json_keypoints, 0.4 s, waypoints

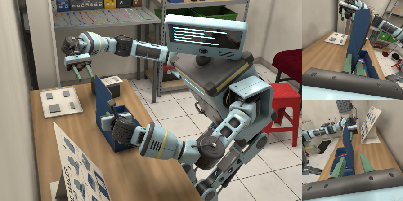R 648 -154 229, -5 92 -39, 100 7 3, 44. L 617 65 161, -10 -96 -27, -99 11 0, 9. Base. Camera 1008 1170 917, -40 -77 -51, -90 44 3
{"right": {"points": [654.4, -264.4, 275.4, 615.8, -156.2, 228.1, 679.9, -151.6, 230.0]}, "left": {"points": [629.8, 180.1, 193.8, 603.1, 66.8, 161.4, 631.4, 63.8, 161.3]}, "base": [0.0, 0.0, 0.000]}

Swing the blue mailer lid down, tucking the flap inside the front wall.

{"right": {"points": [661.4, -167.0, 354.1, 634.3, -79.5, 270.1, 698.3, -77.6, 276.1]}, "left": {"points": [628.8, 180.5, 194.7, 606.9, 67.0, 161.1, 626.8, 64.9, 161.0]}, "base": [0.0, -0.3, 0.000]}
